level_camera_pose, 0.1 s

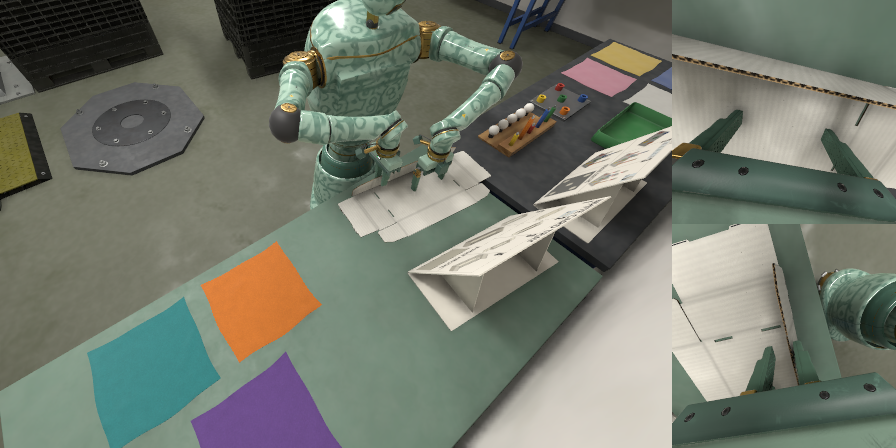R 155 756 706, 0 100 0, -47 0 88, 26. L 330 803 738, 1 100 -1, 88 0 47, 110. Base. Camera 818, 0 82 57, 100 0 0
R539689427500600500453500588026 L582701435501600499588500547110 B500500500

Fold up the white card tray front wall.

R537691430499600500453499588026 L583704435501600500589500546110
